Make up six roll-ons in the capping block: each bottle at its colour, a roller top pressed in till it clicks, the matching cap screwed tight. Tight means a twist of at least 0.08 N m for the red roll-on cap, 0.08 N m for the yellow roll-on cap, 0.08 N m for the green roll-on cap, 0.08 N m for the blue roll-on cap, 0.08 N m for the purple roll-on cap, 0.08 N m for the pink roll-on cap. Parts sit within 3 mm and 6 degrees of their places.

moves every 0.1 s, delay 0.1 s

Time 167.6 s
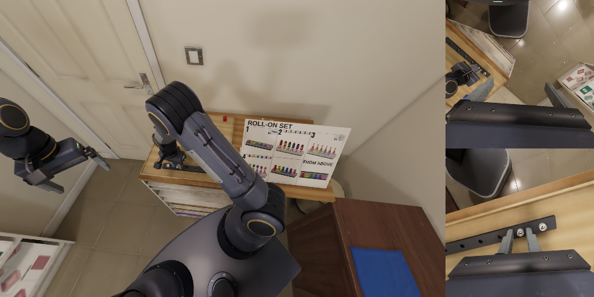C555 R445680353500600500404500530027e477557320 L404606303500600500419500442110e419533227 E465555

hold
hold
hold
R501499499
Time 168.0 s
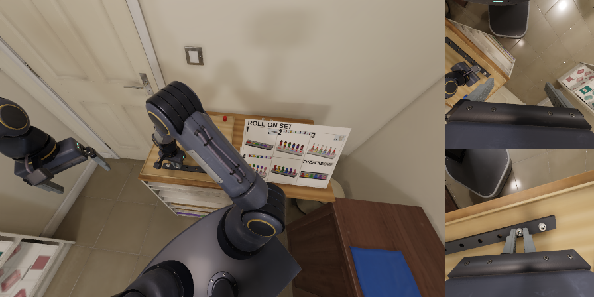C555 R444680353500600500404500529014e477557320 L404606303500600500419500442110e419533227 E465555

hold
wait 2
R501489499
R502477500
R504464502
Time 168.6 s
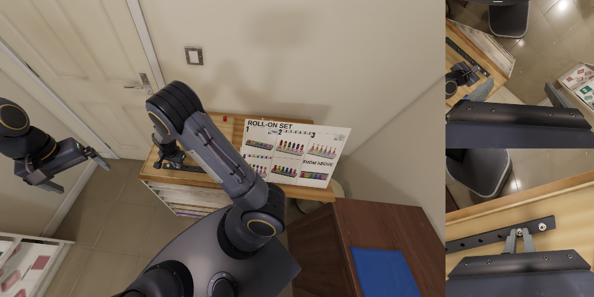C555 R445678353500600500404500529013e478556319 L404606303500600500419500442110e419533227 E465555

R509455506
R518456514499501500500
R527462523
R535476529
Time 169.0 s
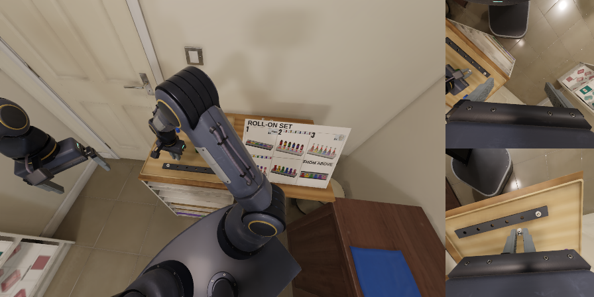C555 R447663355500600500404500529013e488546316 L404606303500600500419500442110e419533227 E465555

R540489533
R544496536
R544498536
R543500535
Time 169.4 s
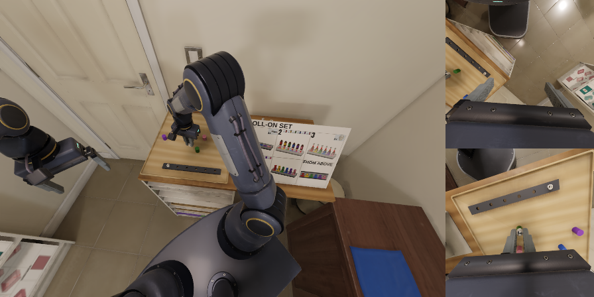C555 R465654371500600499404500530013e499543323 L404606303500600500419500442110e418533227 E465555

R544500535
R544499534501501500500
R545499534
R545499532
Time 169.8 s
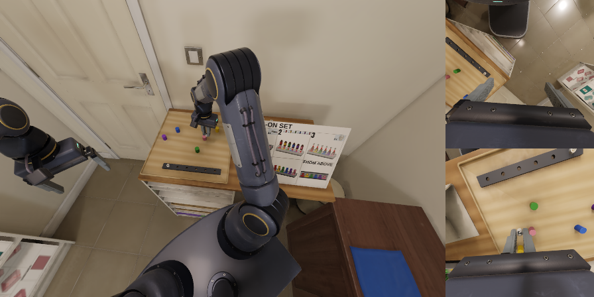C555 R481654384500600499405500530013e508545331 L404606303500600500419500442110e418533227 E465555

R547499532
R547499530e515510517
R548500528e515511516
R550500526
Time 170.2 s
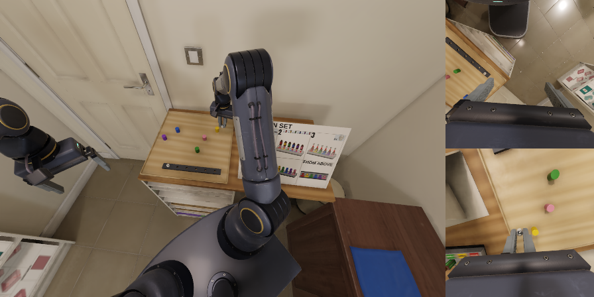C555 R503654400500600500405500530013e515548338 L404606303500600500419500442110e418533227 E465555

R549499524
R550499521
R553499518
R554499515
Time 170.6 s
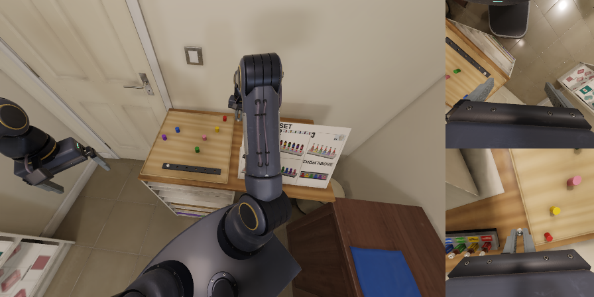C555 R525654411500600500405500530013e524553345 L404606303500600500419500442110e418533227 E465555

R555499511500501500500
R554499507
R556499504
R556499500
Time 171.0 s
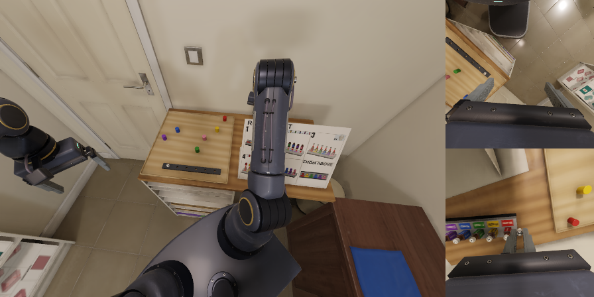C555 R546654416500600499405500531013e534558349 L404606303500600500419500442110e418533227 E465555

R555499496
R555499492
R554499489
R553499485
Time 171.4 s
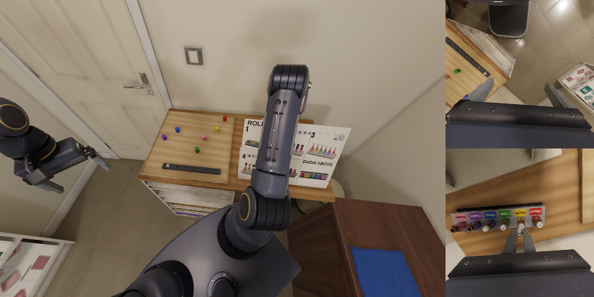C555 R571654416499600499405500531013e546562351 L404606303500600500419500442110e418533227 E465555

R551499482
R547500482501501499500
R540502482
R528507486
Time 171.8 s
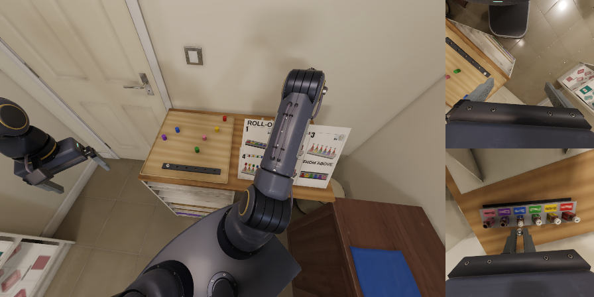C555 R596654410500600500405500532013e556565349 L404606303500600500419500442110e418533227 E465555

R514512492500500500500
R506512496
R502508498
R500504499
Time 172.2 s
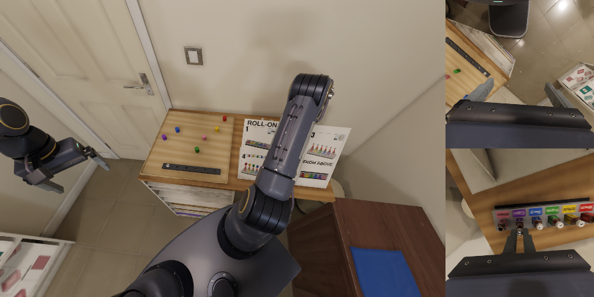C555 R604658406500600500405500532013e560568349 L404606303500600500419500442110e418533227 E465555

hold
hold
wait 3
R498498498
hold
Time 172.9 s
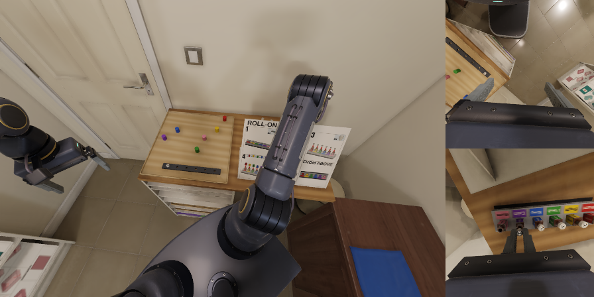C555 R604660406500600500405500532013e560568350 L404606303500600500419500442110e418533227 E465555

hold
R500499498
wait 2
R500501499
R500503500
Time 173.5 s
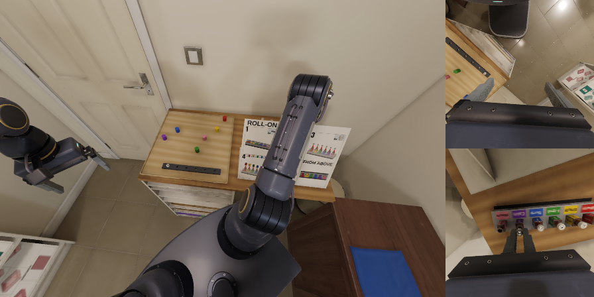C555 R604660406500600500405500532013e560568350 L404606303500600500419500442110e418533227 E465555

R500505500
R499507499
R499508498
R500508498
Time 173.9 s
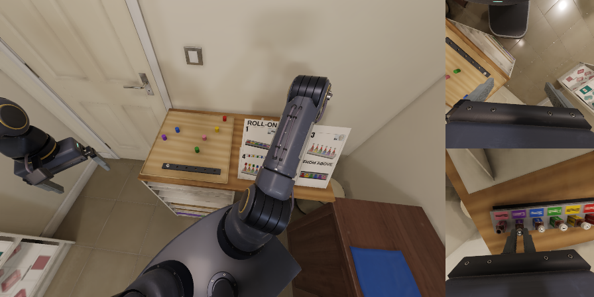C555 R604663406500600500405500532013e560570350 L404606303500600500419500442110e418533227 E465555

R500507498
R499508498
R499509499
R499507498
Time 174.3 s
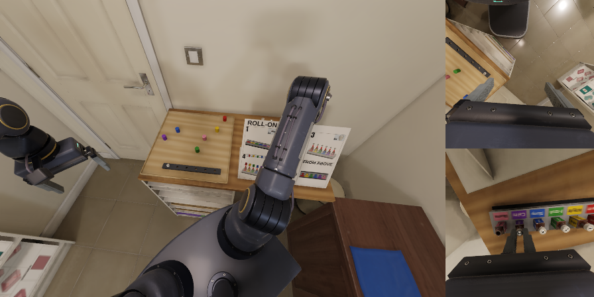C555 R604664406501600501405500532013e561570351 L404606303500600500419500442110e418533227 E465555

R499501498
R499495498
R499494498
hold
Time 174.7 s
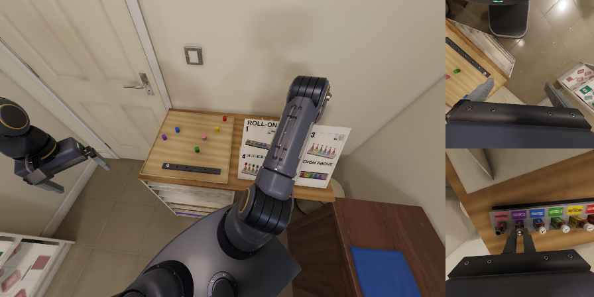C555 R604663406500600500405500532013e560570350 L403606303500600500419500442110e418533227 E465555

hold
hold
R499500499
R499502499500500501514
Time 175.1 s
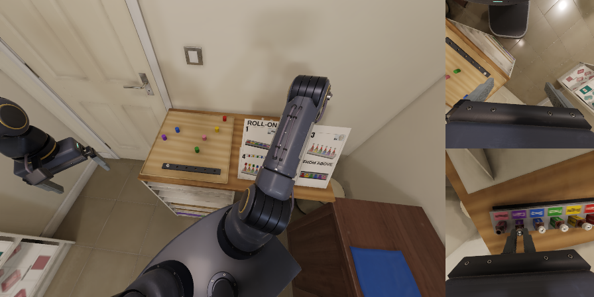C555 R604663406500600500405500532013e560569350 L404606303500600500419500442110e418533227 E465555

R500502498
hold
R499500498500500500500
R499499499
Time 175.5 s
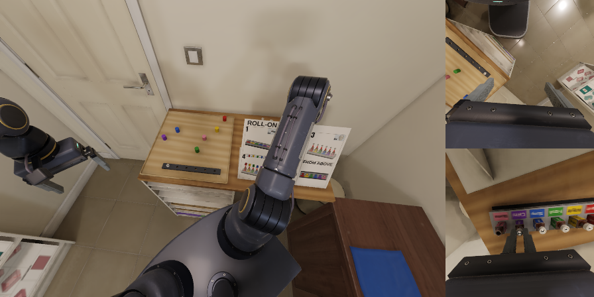C555 R604664406500600500405500532021e561570350 L404606303500600500419500442110e418533227 E465555

hold
R500497499
R500489498
R496480500
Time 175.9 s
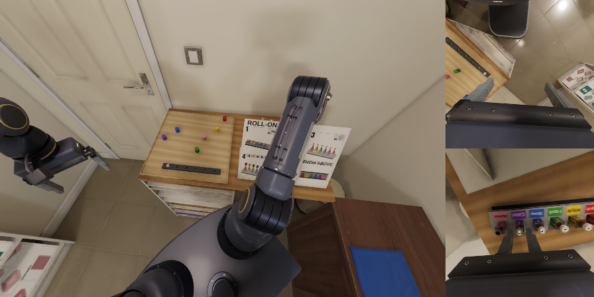C555 R604663406500600500405500532027e561570350 L404606303500600500419500442110e418533227 E465555

R482478506
R467482513
R456490515e475492504
R451497515
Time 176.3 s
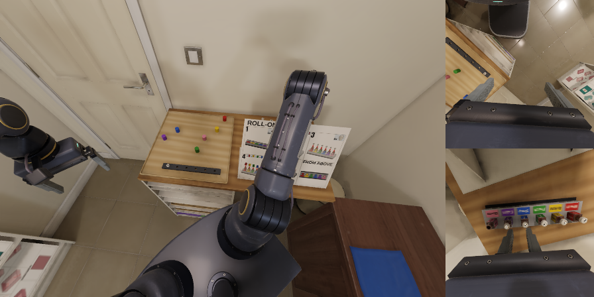C555 R596656409500600500405500532027e556565349 L403606303500600500419500442110e418533227 E465555

R448499513
R447499510
R447498507
R445499504
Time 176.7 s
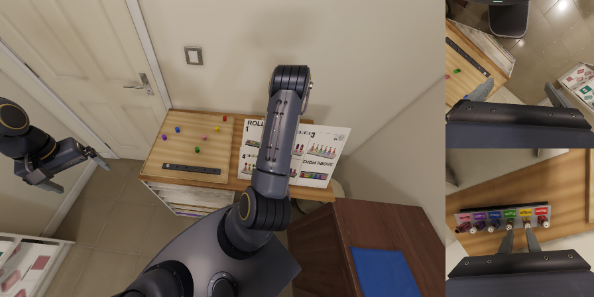C555 R574655415500600500405500532027e545562351 L404606303500600500419500442110e418533227 E465555

R445499500
R446499496
R447498492
R447498489
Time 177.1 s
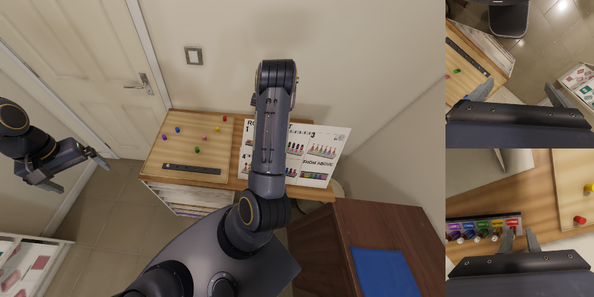C555 R550655416500600500405500532027e535558349 L404606303500600500419500442110e418533227 E465555

R447499486500501500500
R447499482
R450499480
R450499478
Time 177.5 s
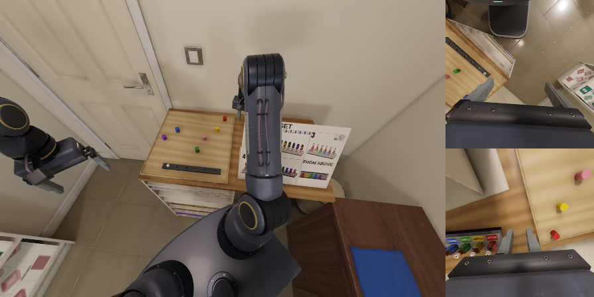C555 R524655409500600500406500533027e525553345 L404606303500600500419500442110e418533227 E465555

R453499476
R453499475
R452499472
R454499472
